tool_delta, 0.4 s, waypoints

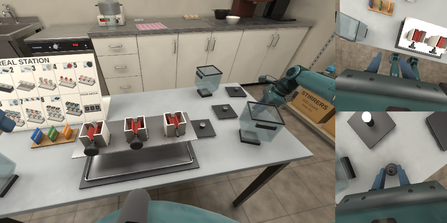R 426 452 512, -32 94 11, 33 0 94, 32. L -318 186 166, -4 98 17, 98 1 20, 50. Base. Camera 487, 0 67 74, 100 0 0

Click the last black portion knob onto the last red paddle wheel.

R497500508500500500500 L500500500
